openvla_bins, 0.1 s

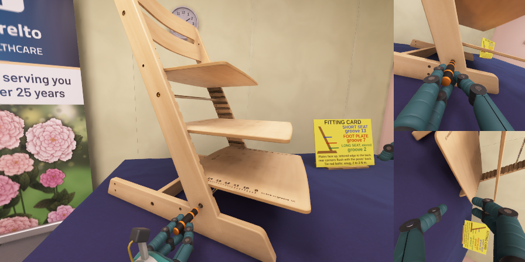R 389 77 307, -25 37 90, -15 -93 34, 46, tips 0 -32 145, 12 31 147, -12 31 146. L -17 218 356, 50 -13 86, 85 -11 -51, 0, tips 0 -6 148, 12 -33 158, -12 -10 156. Base. Head 0 9. Camera 361, 0 -99 -15

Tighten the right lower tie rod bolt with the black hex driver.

128 128 128 128 128 128 93 128 128 128 128 128 128 128 128 128 128 129 128 136 126 140 0 128 129 129 128 128 128 128 128 128 128 128 128 128 128
